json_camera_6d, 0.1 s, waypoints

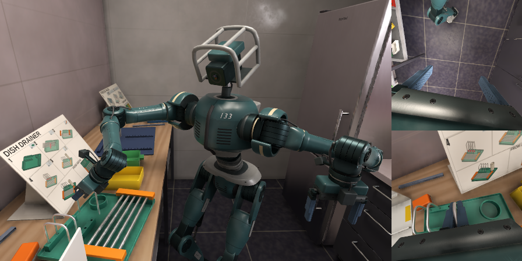R -400 220 738, -72 62 33, 13 -34 93, 5. L 377 243 610, -3 93 36, 100 5 -4, 110. Base. Camera 604, 3 -93 -35
{"right": {"position": [-0.400, 0.220, 0.738], "rotation": [-0.686, -0.709, -0.167, 0.128, -0.343, 0.931], "gripper": 0.005}, "left": {"position": [0.377, 0.243, 0.610], "rotation": [0.058, -0.355, 0.933, 0.998, 0.050, -0.043], "gripper": 0.110}, "base": [0.000, 0.000, 0.000]}

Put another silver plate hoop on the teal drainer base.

{"right": {"position": [-0.400, 0.221, 0.739], "rotation": [-0.689, -0.703, -0.175, 0.122, -0.351, 0.928], "gripper": 0.000}, "left": {"position": [0.377, 0.243, 0.610], "rotation": [0.058, -0.355, 0.933, 0.998, 0.051, -0.043], "gripper": 0.110}, "base": [0.000, 0.000, 0.000]}
